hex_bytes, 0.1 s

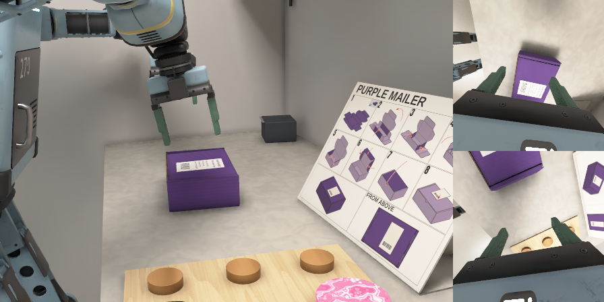R -76 197 866, 18 98 1, 98 -18 0, 90. L -142 182 1194, 2 100 1, 99 -2 13, 90. Base. Camera 397, -1 26 96, 100 4 0

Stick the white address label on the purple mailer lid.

done
